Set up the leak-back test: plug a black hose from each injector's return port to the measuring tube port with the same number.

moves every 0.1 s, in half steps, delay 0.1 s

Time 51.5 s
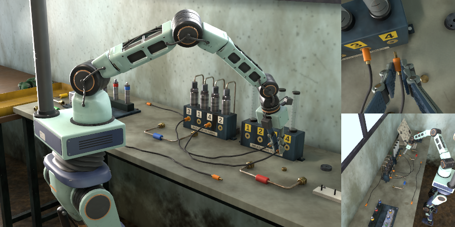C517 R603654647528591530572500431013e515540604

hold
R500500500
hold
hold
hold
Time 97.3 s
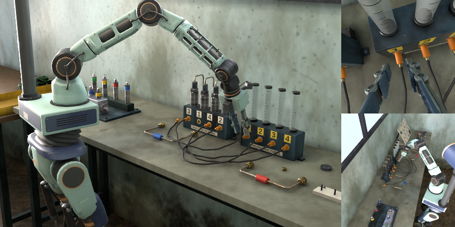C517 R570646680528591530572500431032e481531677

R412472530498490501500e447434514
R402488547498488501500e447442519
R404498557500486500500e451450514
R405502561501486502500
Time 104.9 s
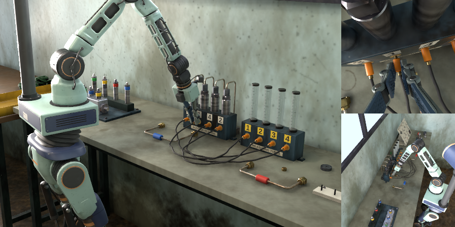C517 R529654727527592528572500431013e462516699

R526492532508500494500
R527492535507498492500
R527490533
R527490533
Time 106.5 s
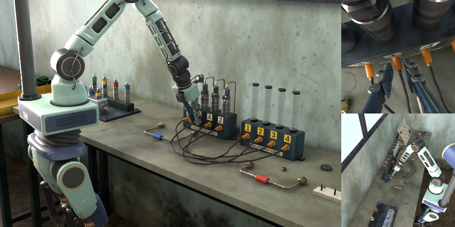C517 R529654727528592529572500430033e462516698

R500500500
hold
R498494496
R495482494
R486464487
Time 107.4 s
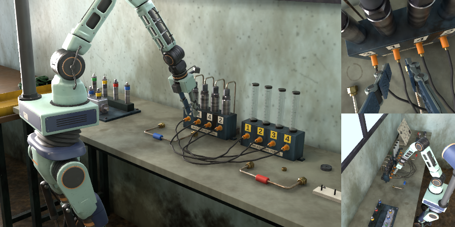C517 R523638720528592529572500430032e448505694

R452424451
R458440459
R474462471
R486480482
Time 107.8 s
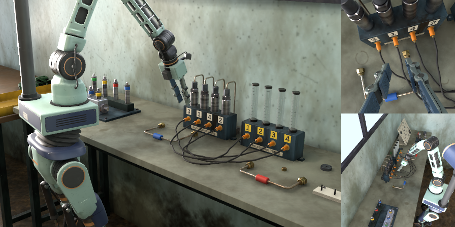C517 R514625712528591529572500430032e434497688

hold
hold
hold
hold
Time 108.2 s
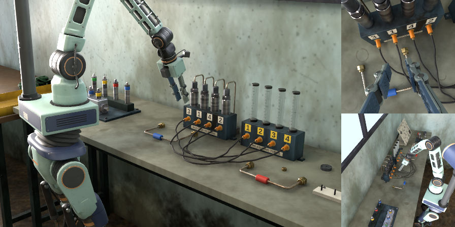C517 R513624711528592529572500430032e433496687

hold
hold
hold
hold
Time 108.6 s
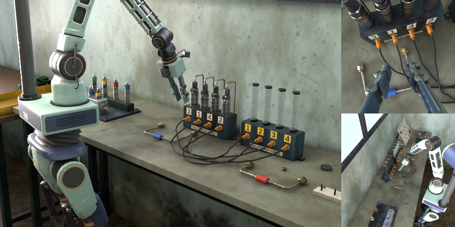C517 R513624711528592529572500430032e433496687

hold
hold
hold
hold
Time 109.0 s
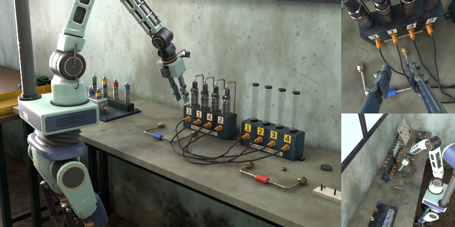C517 R513624711528592529572500430032e433496687

done
